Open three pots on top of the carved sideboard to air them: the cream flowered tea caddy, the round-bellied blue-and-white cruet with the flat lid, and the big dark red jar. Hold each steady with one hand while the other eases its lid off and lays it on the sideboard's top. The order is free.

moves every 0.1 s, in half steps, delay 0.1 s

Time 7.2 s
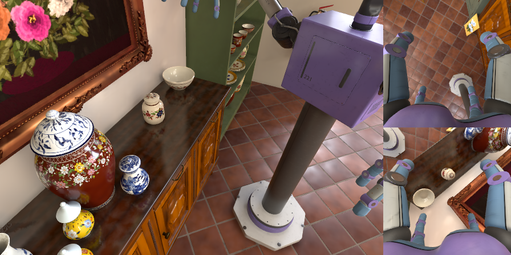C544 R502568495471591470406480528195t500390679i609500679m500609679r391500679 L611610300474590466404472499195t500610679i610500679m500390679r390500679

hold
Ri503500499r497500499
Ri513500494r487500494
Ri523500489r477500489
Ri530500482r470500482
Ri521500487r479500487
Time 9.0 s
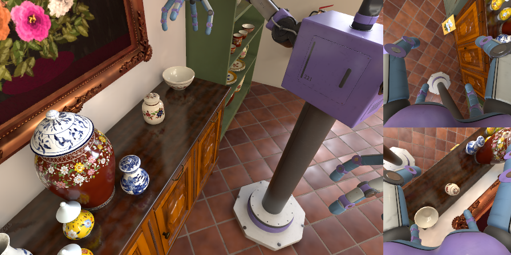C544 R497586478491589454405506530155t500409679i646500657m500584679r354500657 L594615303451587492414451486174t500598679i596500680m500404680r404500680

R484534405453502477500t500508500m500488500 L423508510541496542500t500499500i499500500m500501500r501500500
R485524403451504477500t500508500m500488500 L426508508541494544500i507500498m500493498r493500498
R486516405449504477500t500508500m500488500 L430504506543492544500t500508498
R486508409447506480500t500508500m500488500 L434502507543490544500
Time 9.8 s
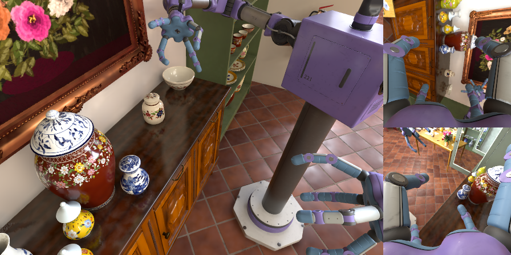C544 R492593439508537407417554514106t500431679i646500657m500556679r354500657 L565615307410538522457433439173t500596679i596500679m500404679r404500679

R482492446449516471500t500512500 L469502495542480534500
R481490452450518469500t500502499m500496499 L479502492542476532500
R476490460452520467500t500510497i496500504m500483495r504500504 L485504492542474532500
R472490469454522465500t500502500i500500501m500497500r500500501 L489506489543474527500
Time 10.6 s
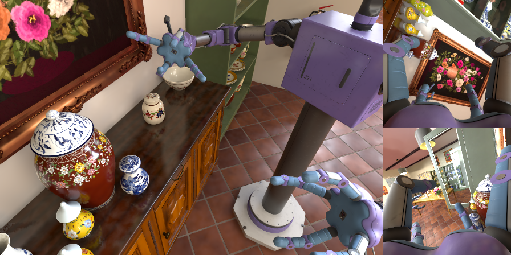C544 R482588423481474405455588485077t500449678i641500662m500546677r359500662 L558614303401487496507478403173t500596679i596500679m500404679r404500679

R475502497473520459500i503500497r497500497 L495508490545482521500
R476506499475520456500 L489510491546486519500
R478510500479520454500 L487512491550488519500
R478514502483520452500 L481514492552490516500
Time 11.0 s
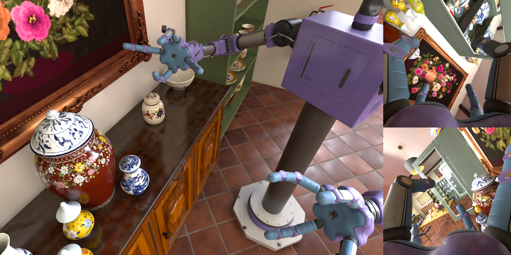C544 R476589423458467416481594472085t500448679i645500658m500552679r355500658 L557616300405477478519514403173t500596679i596500679m500404679r404500679

R477516507485520451500 L475514497554494516500
R477520511487518451500 L466516500556500514500
R479524512490518449500 L458518503555506510500
R482526518492518449500 L451518507553510506500
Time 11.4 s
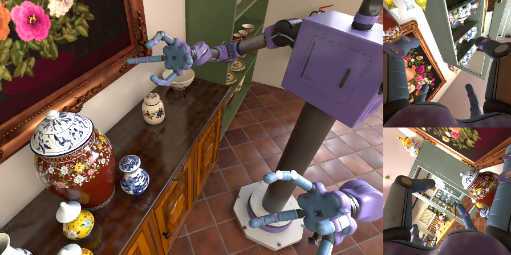C544 R470593425437477426511592462085t500448679i646500658m500552679r354500658 L551619298409478466518553417173t500596679i596500679m500404679r404500679

R484528522493518451500 L443518510553514504500
R485530528495520450500 L437518515551520503500
R487532530497520450500 L434516519550524501500
R490534533497520450500 L434516521550526495500
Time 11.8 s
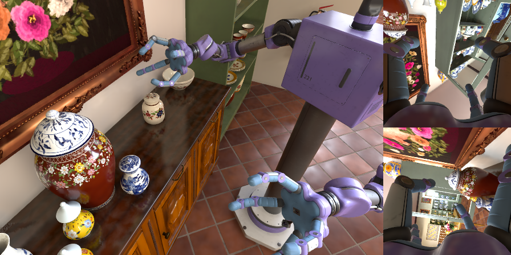C544 R466600430423500436538580453085t500448679i646500658m500552679r354500658 L538624301405487470507581442173t500596679i596500679m500404679r404500679

R492536539495522450500 L434516523547528491500
R495536543495524450500 L436514523547530491500
R497536545497524450500 L438514525547530489500
R497538547499524450500 L441512527545532487500
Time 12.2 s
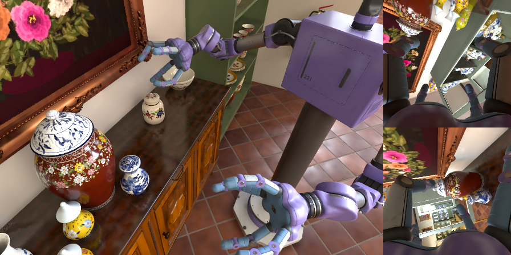C544 R465609439418527449556559442085t500448679i646500658m500552679r354500658 L523627307401499488503597474173t500596679i596500679m500404679r404500679

R499538550499524450500 L441510527543532485500
R502540552499524450500 L442510524544534483500
R502540554499526450500 L443508528544534483500
R504538552501526452500 L443508528542534483500
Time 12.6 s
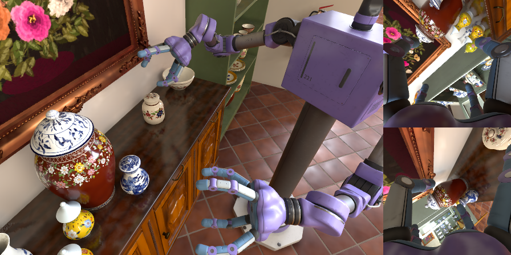C544 R465618450425554462562536430085t500448679i646500658m500552679r354500658 L511629315401509514510599506173t500596679i596500679m500404679r404500679

R504540554503526451500 L443506526542534481500
R506540556503526451500 L447504528542534481500
R506540558503526453500 L451504528540534480500
R504538558503526455500 L455502527538532480500
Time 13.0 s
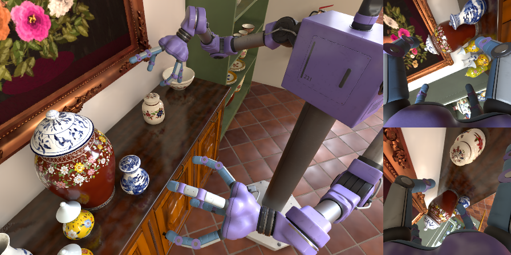C544 R467627462443578475556515419085t500448679i646500658m500552679r354500658 L499631322410513542527591532173t500596679i596500679m500404679r404500679

R502534556503524457500 L460500524534530480500
R502530552504520463500 L468500520528524481500
R503526544505518471500 L476498517523520485500
R502520534504514477500 L483498512517514488500
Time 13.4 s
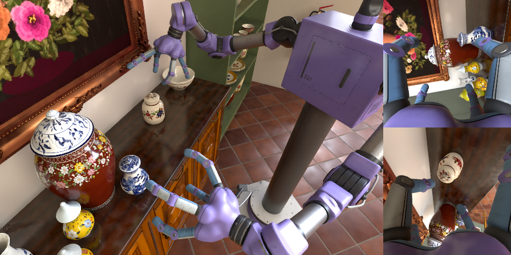C544 R468634474463592485544503410085t500448679i646500658m500552679r354500658 L492630328422512562547576544173t500596679i596500679m500404679r404500679

R500514522502508484500 L489500507513510491500
R499508512501504492500 L494500505
R501504506502502498500
hold
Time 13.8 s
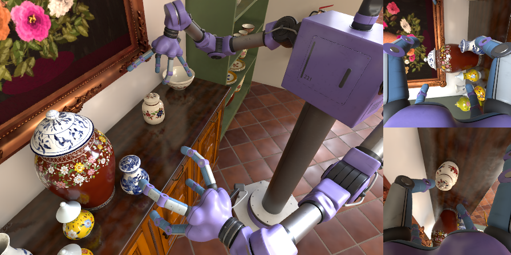C544 R469637478472595488539500408085t500448679i646500658m500552679r354500658 L490630330427510568553570547173t500596679i596500679m500404679r404500679

hold
hold
hold
R500520498500500498500
R498540496
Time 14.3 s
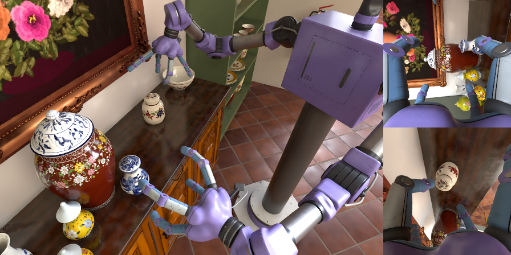C544 R469637478472595488539500408085t500448679i646500658m500552679r354500658 L490630330427510568553570547173t500596679i596500679m500404679r404500679

R497552494500502498500
R495554494500502498500
R495556492498500498500
R493558495
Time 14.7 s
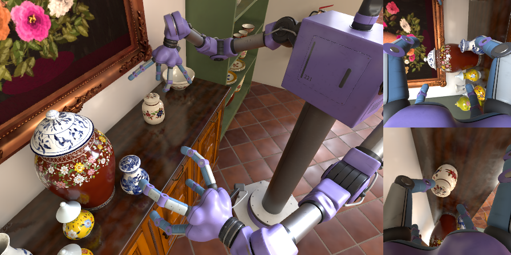C544 R468648477473596488538499408085t500448679i646500658m500552679r354500658 L490630330427510568553570547173t500596679i596500679m500404679r404500679

R488556497500500502500
R482554498500500504500
R477552496500498504500
R473546493
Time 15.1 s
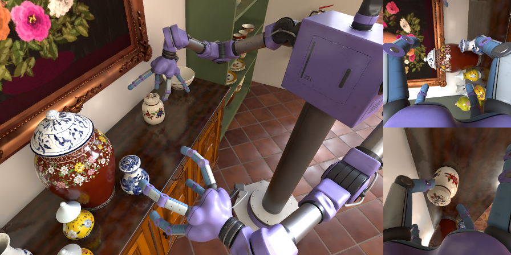C544 R465660476472595488539500408085t500448679i646500658m500552679r354500658 L490630330427510568553570547173t500596679i596500679m500404679r404500679

R466538488500500502500
R464530484500502500500
R468514483
R472500485
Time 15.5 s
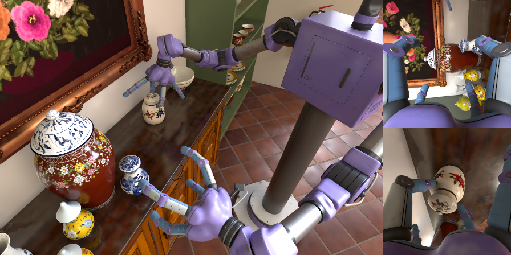C544 R458668473473595488539499408085t500448679i646500658m500552679r354500658 L490630330427510567553570547173t500596679i596500679m500404679r404500679

R483494492
hold
hold
hold
